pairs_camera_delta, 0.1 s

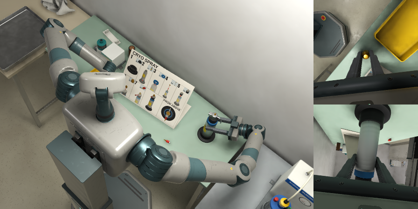R 289 102 1850, -89 -17 43, -38 78 -49, 57. L -274 -59 2040, -6 50 86, -12 -86 49, 24. Base. Camera 1761, 7 -51 -86

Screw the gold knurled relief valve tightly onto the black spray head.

R: position x=+0 y=+0 z=+0 grip=-13 | L: position x=+1 y=-4 z=-7 grip=-13 | base forward=+0 left=+0 turn_left=+0.0
